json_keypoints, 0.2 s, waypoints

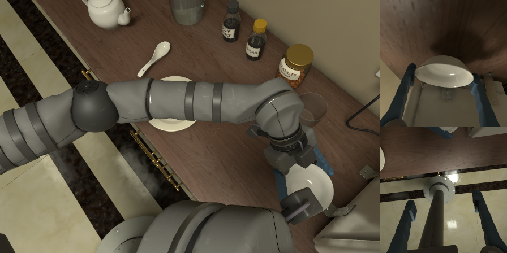R 390 -144 288, 0 0 -100, 0 -100 0, 124. L 627 -194 65, -2 -61 -79, 100 -5 1, 117. Camera 406 -124 705, 19 33 -92, 74 -67 -9
{"right": {"points": [390.4, -144.1, 408.5, 390.5, -71.8, 288.7, 390.2, -215.8, 288.3]}, "left": {"points": [629.5, -120.1, 160.1, 695.1, -196.8, 65.6, 558.3, -190.4, 64.8]}}

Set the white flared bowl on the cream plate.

{"right": {"points": [390.3, -143.8, 408.6, 390.4, -71.6, 288.7, 390.1, -215.6, 288.5]}, "left": {"points": [617.6, -8.7, 179.3, 677.6, -86.3, 84.7, 548.9, -78.6, 84.7]}}
